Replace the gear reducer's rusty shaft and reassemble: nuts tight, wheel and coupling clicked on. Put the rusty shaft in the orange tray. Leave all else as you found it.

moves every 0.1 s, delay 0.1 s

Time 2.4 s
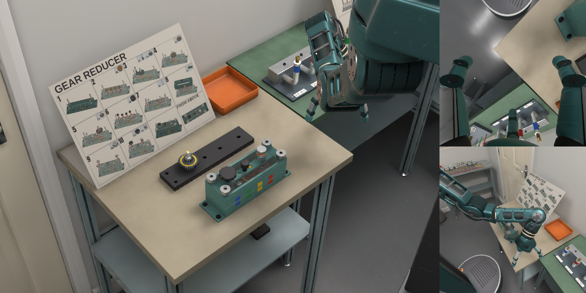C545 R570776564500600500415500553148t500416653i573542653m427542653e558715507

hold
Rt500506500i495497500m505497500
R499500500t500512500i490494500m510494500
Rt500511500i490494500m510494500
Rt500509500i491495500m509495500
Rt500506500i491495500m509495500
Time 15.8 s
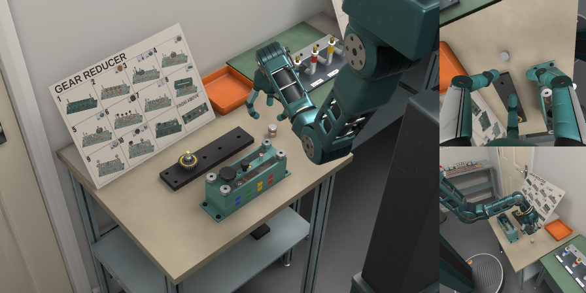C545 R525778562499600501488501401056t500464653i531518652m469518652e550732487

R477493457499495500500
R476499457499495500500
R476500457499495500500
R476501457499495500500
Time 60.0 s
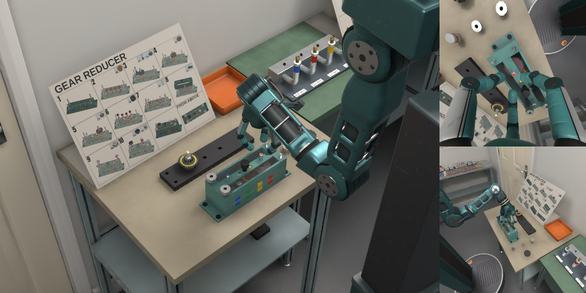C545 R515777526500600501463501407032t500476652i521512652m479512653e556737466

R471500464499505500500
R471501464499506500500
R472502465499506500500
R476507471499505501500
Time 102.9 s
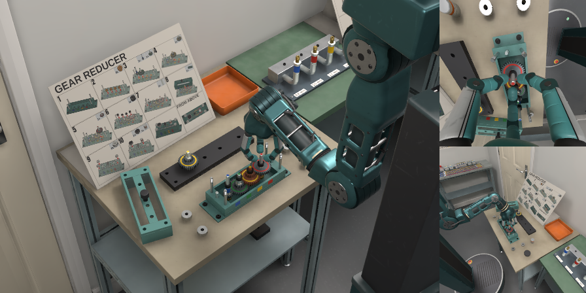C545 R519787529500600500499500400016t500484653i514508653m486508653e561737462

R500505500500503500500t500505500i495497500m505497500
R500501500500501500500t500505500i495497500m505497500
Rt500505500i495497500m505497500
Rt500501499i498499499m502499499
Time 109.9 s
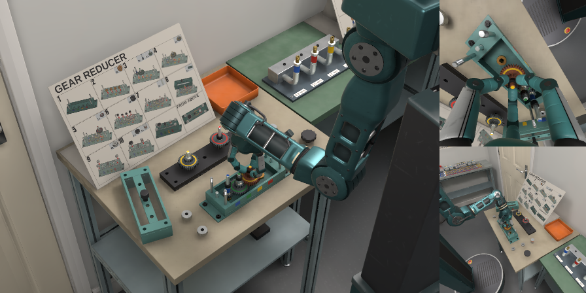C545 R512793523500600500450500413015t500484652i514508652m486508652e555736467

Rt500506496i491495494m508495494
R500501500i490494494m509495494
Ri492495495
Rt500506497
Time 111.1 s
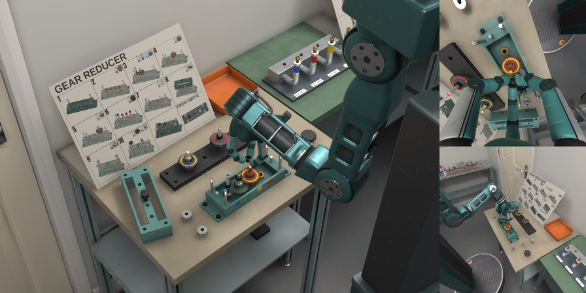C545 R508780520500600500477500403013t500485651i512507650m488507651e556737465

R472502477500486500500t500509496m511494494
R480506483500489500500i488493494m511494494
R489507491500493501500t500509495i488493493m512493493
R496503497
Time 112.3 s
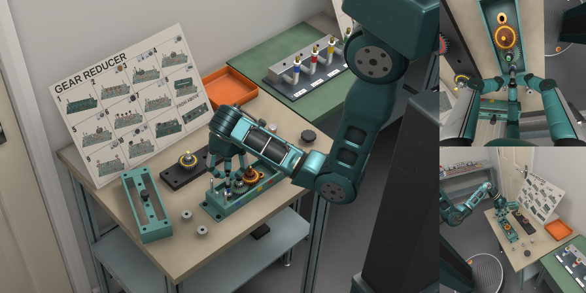C545 R497782511500600500497500400012t500485651i512507651m488507650e555737464

R499504500
R500504500
R500503500
hold
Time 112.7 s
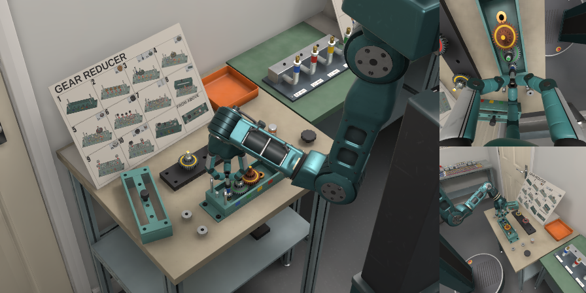C545 R497783510500600500497500400012t500485650i512507650m488507650e555737464

hold
R500499500
R500496500
R500494500
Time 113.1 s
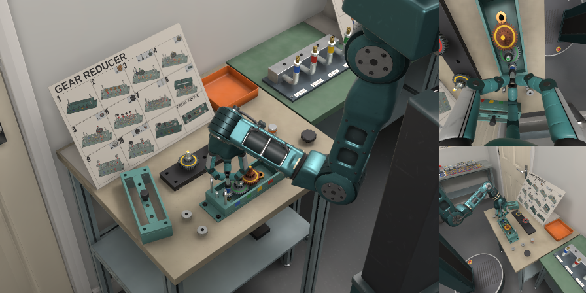C545 R497783510500600500497500400012t500485650i512507650m488507650e555737464

R500494500
hold
hold
hold
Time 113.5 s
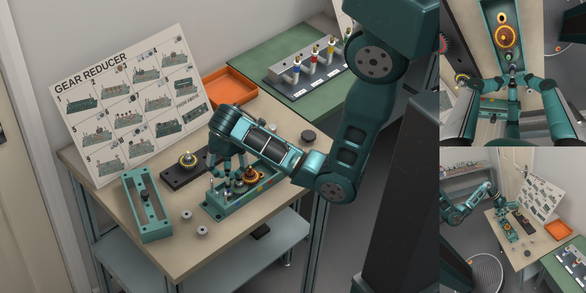C545 R497781510500600500497500400012t500485650i512507650m488507650e555737464

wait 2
R500503500
R500506500
R500506500
R500505500
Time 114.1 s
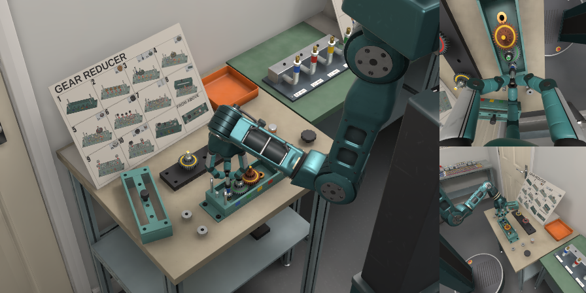C545 R497783510500600500497500400012t500485650i512507650m488507650e555737464

hold
hold
hold
R500504500
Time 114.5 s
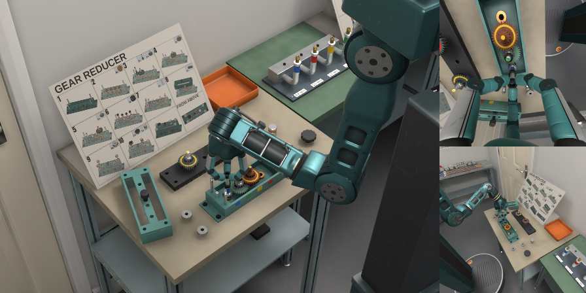C545 R497784510500600500497500400012t500485650i512507650m488507650e556737464

R500509500
R500512500
R500513500
R500511500
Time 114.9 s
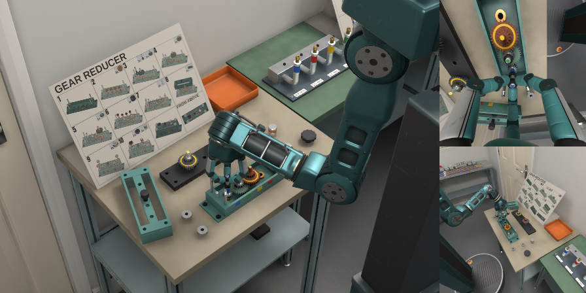C545 R497788511500600500497500400012t500485650i512507650m488507650e556737464

R500508500t500506498i491494495m509495495
Rt500502499i497498498m503498498
Rt500499500i501500500m499500500
Ri501501500m499501500
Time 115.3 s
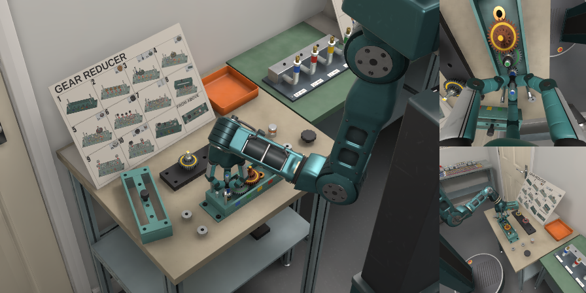C545 R497791511500600500497500400014t500484651i513507651m487507651e556737464

Rt500498500i501501500m499501500
Rt500498500i502501500m498501500
Rt500496500i503502500m497502500
Rt500498500i502501500m498501500
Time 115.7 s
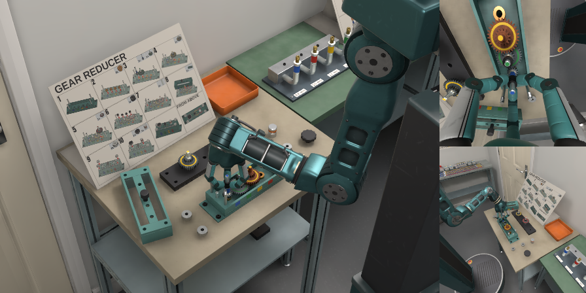C545 R497791511500600500497500400019t500482651i515509651m485509651e556737464

Rt500498500i503502500m497502500
Rt500498501i503502501m497502501
Rt500497501i503502501m497502501
Rt500497501i503502501
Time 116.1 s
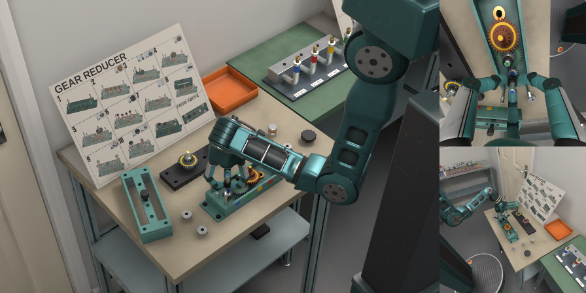C545 R497791510500600500497500400027t500478652i519511651m481511651e556737464

Ri502501501m498501501
hold
hold
R500493500499502500500
R501485501499505500500
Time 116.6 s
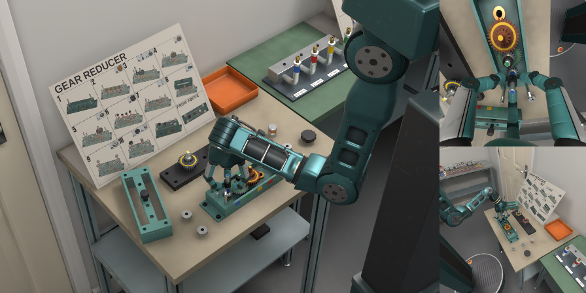C545 R497790510500600500496500400031t500476652i521512652m480512652e556737464

R505477504500508500500
R510474509500511499500
R520481517500512499500
R527494523500512500500t500502500i498499500m502499500
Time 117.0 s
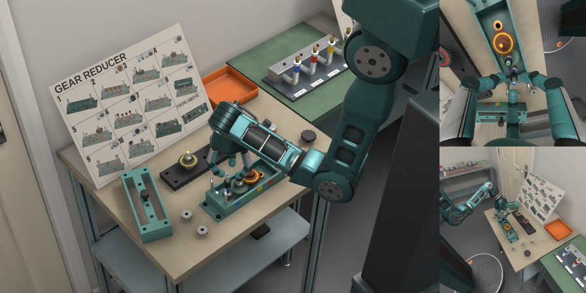C545 R502780515500600500481500402031t500476652i521512652m480512652e555736465

R528509523500512500500t500504500i496498500m504498500
R523520519500512499500
R514525511500512499500t500501499i498499499m502499499
R505524505501512500500t500505498i493496497m507496497
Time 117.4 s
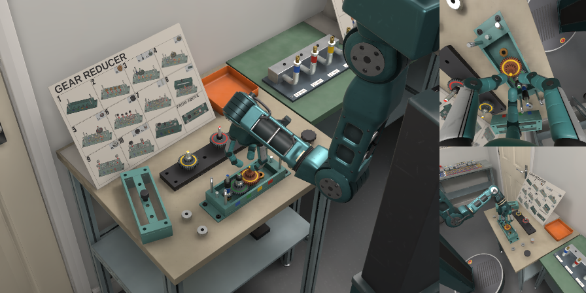C545 R512787523500600499463499407023t500480652i517510652m483510652e556737466

R501517502501509500500t500504500i496498500m504498500
R500510500501506500500t500502501i498499501m502499501
Rt500502502i499499502m501499502
R500501500500501500500t500503501i497498501m503498501
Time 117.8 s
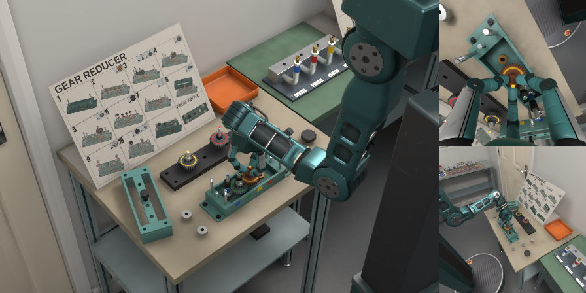C545 R512792523499600500454500411016t500483652i514508652m486508652e555737466

Rt500504500i496498500m504498500
R500500500t500505500i495497500m505497500
Rt500505500i495497500m505497500
Rt500505500i499500500m502499500
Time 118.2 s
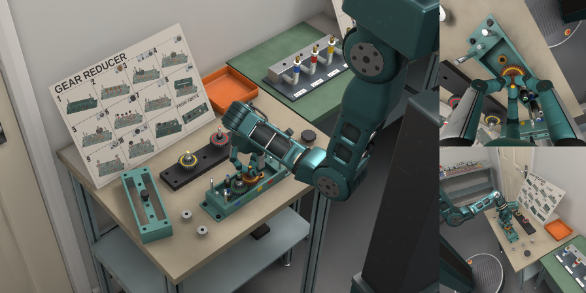C545 R512792523499600500453500412007t500488653i510506654m490506653e555736466

Rt500505497i492496495m507496495
Rt500510493i485491490m514492490
Rt500512492i482490488m517490488
Rt500510495i486492492m513493492
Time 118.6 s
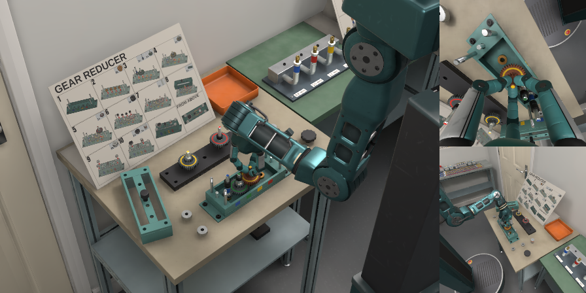C545 R512793523500600500453500412004t500489652i509505652m492505652e555737466

R500496500t500509495
R500491500
R500483500
R500474500
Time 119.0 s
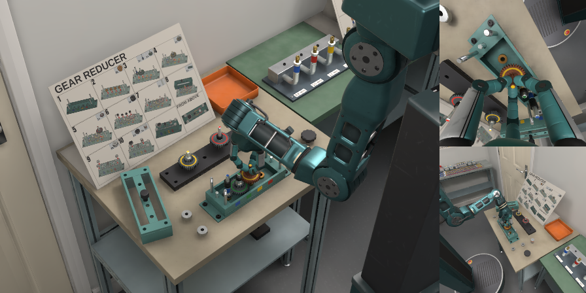C545 R512789523499600500453500412004t500489652i509505653m492505652e555736466

R500468501t500511494i485491490m514492491
R500467502500499500500t500512493i483490488m516491489
R501468506502498500500t500514493i481489487m518490488
R502469513505496501500
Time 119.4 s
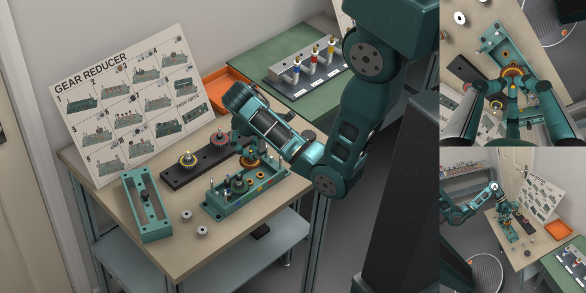C545 R512777524499600501454500411004t500490652i509505652m492505652e554736467

R503469522507494502500
R503470530509493502500
R502476535509492502500
R502485537509492502500
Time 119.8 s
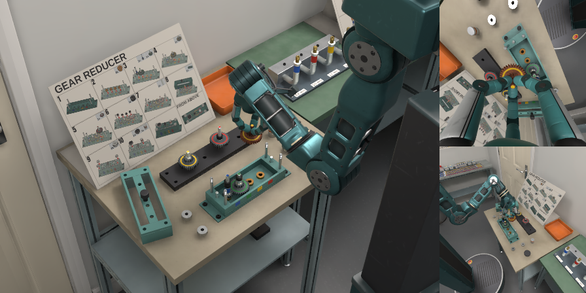C545 R513763537495599513464510407004t500490652i509505652m492505652e552736471

R501493539510493502500
R500498540510493502500
R498500540510493502500
R497500542510493501500
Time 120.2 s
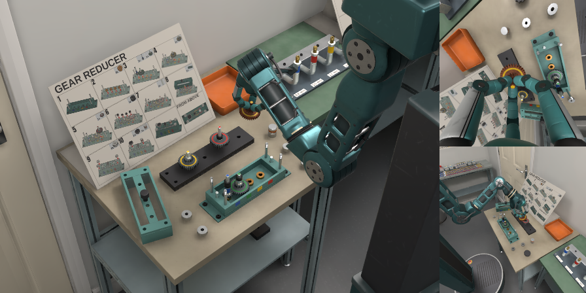C545 R512761555490596526474522406004t500490652i509505652m492505652e551735475

R497500543510493501500
R496500544510493501500
R494500546511493501500
R493500547511493501500
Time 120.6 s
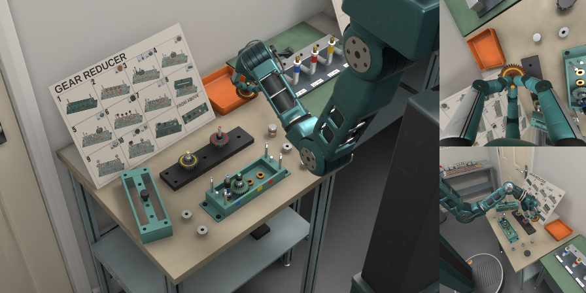C545 R511761573487592536483534408004t500490652i509505652m492505652e549734481

R493500548511493501500
R492500549511493500500
R490500550511493500500
R489500551511493500500
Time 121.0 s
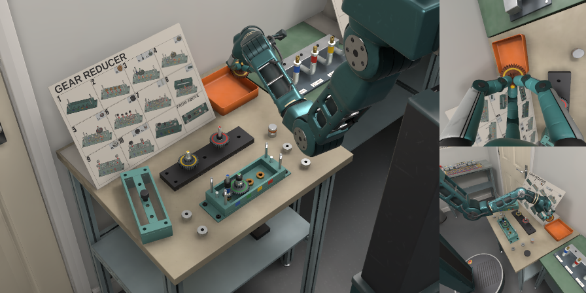C545 R506761597481585550493549413004t500490652i509505652m492505652e545728495

R489500550511494500500
R489499547511495500500
R490499536509495499500
R493500523507496499500
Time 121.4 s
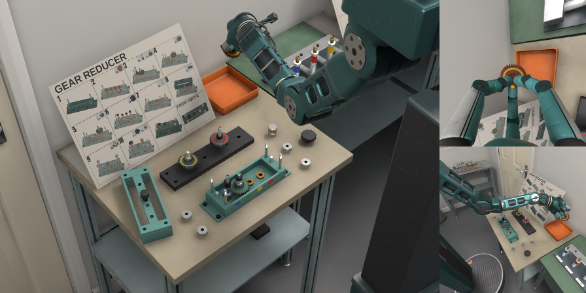C545 R502761618478577560501562421004t500490652i509505652m492505652e541719509

R496500511505497500500
hold
R499499499
hold
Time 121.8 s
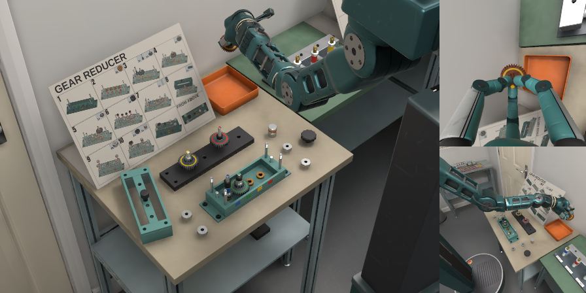C545 R501761621476574562503565424004t500490652i509505652m492505652e540717512

hold
hold
R500501500
R500506499e500507500
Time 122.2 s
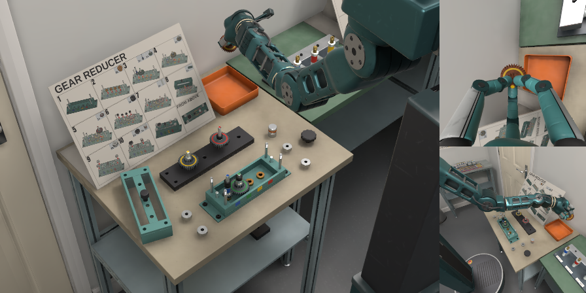C545 R501762621476574562503565424004t500490652i509505652m492505652e540717512

R500512499e500515499
R500520499e500519500
R500524501e499518502
R500524501e500519502
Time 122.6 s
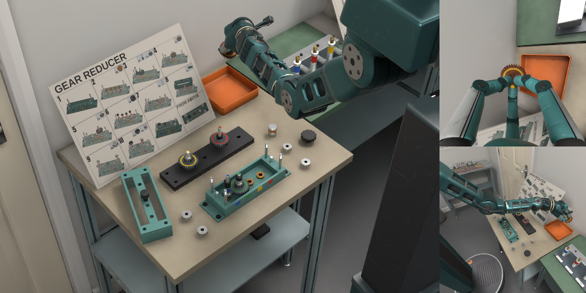C545 R501770621476574562503565424004t500490652i509505652m492505652e540724512

R500521500e500521500
R500520499e500521500
R500520499e500520500
R500519499e500520500
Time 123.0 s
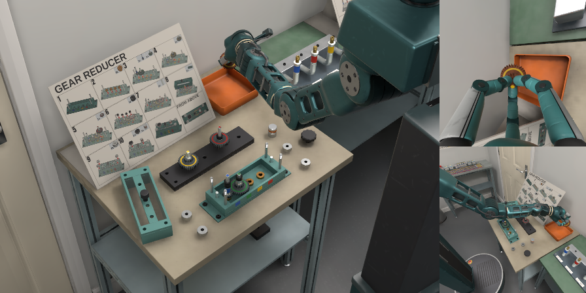C545 R501780621476574562503565424004t500490652i509505652m492505652e540733512

R500518500e500520500
R500519500e500520500
R500518500e500520500
R500518500e500520500
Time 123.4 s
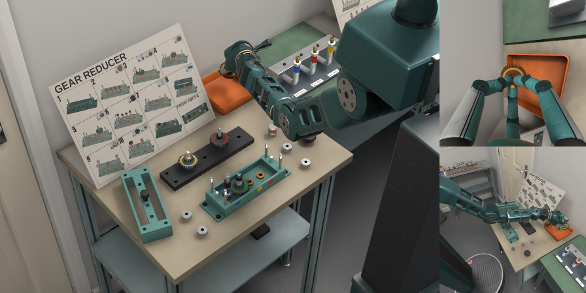C545 R501788621476574562503565424004t500490652i509505652m492505652e540742512

R500516500e501521499
R500512500e501521498
R500506499e501512499
R500501499e500503499
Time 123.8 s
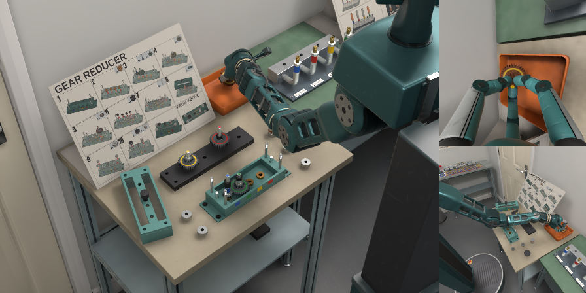C545 R500794621476574562503565424004t500490652i509505652m492505652e540749512

hold
hold
hold
R501503500
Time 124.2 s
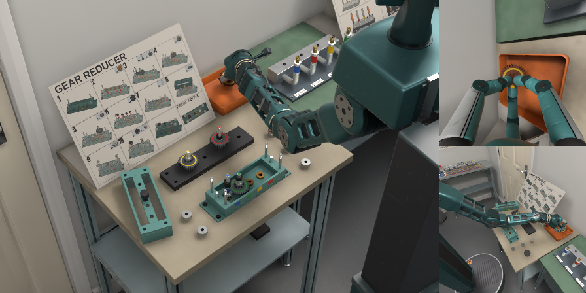C545 R500794621476574562503565424004t500490652i509505652m492505652e540749512

R500506499
R500506499
R499505499t500511494i486492491m513493492
R500503500t500504498i495497497m505497497
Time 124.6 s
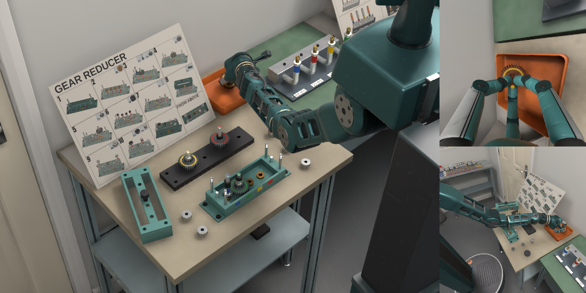C545 R500797621476574562503565424004t500490652i509505652m492505652e540749512

Rt500499500i501500500m499500500
Rt500499500
Rt500498500i501501500m499501500
Rt500498500i501501500m498501500
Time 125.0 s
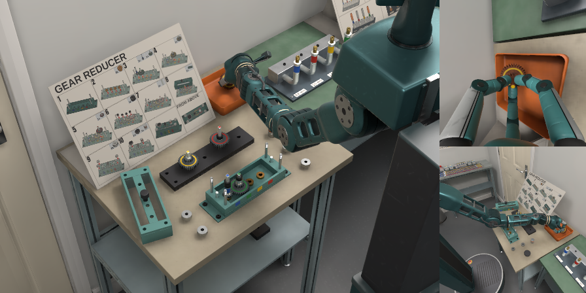C545 R500797621476574563503565424008t500488652i511506653m490506652e540749513

Rt500494500i505503500m495503500
Rt500494500i506503499m494503500
Ri505503499
Rt500498500i502501500
